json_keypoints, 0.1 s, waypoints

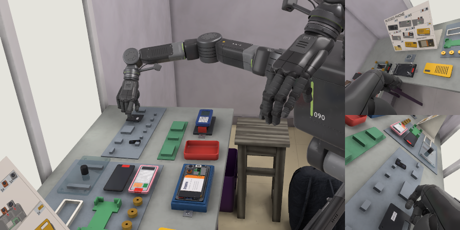R 376 -656 25, 0 0 -100, 72 70 0, 32, tips 16 14 109, 16 80 109, 6 43 74, -10 40 66, -21 39 60. L 397 95 343, 0 0 -100, -100 0 0, 96, tips 15 12 123, 21 -106 124, 4 -106 125, -13 -107 122, -28 -104 102. Base. Camera 915 527 660, -46 -77 -45, -84 54 -7
{"right": {"points": [375.4, -656.4, 145.5, 357.0, -674.6, 25.4, 394.5, -638.1, 25.5], "thumb": [15.6, 14.2, 108.6], "index": [15.7, 79.5, 108.9], "middle": [6.4, 43.4, 74.4], "ring": [-9.7, 40.1, 66.3], "little": [-21.2, 39.4, 59.7]}, "left": {"points": [396.8, 95.1, 463.0, 338.7, 95.3, 343.1, 454.7, 95.3, 342.9], "thumb": [15.1, 12.0, 123.1], "index": [21.1, -105.7, 124.2], "middle": [4.0, -106.2, 125.3], "ring": [-12.5, -106.9, 121.5], "little": [-28.1, -104.4, 102.2]}, "base": [0.0, 0.0, 0.000]}

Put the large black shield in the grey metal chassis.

{"right": {"points": [375.2, -656.6, 131.5, 356.8, -674.5, 11.3, 394.7, -638.2, 11.6], "thumb": [15.4, 13.7, 109.5], "index": [15.5, 79.4, 109.7], "middle": [6.4, 44.1, 74.5], "ring": [-9.7, 40.1, 66.6], "little": [-20.9, 38.7, 59.4]}, "left": {"points": [397.0, 95.2, 462.6, 338.9, 95.2, 342.7, 454.9, 95.3, 342.6]}, "base": [0.1, 0.1, 0.000]}
